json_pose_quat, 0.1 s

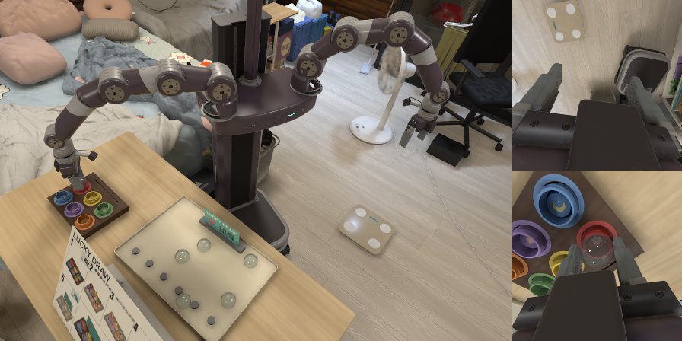R -63 -709 64, 0 0 -100, -97 22 0, 47. L 397 502 194, 0 0 -100, 0 -100 0, 94. Base. Camera 933 -576 1023, -58 37 -73, 48 87 7
{"right": {"position": [-0.063, -0.709, 0.064], "rotation": [0.000, -0.623, 0.782, 0.001], "gripper": 0.047}, "left": {"position": [0.397, 0.502, 0.194], "rotation": [0.000, 1.000, 0.000, -0.001], "gripper": 0.094}, "base": [0.000, 0.000, 0.000]}

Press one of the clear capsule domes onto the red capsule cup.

{"right": {"position": [-0.064, -0.709, 0.056], "rotation": [-0.001, -0.623, 0.782, 0.000], "gripper": 0.037}, "left": {"position": [0.397, 0.502, 0.193]}}
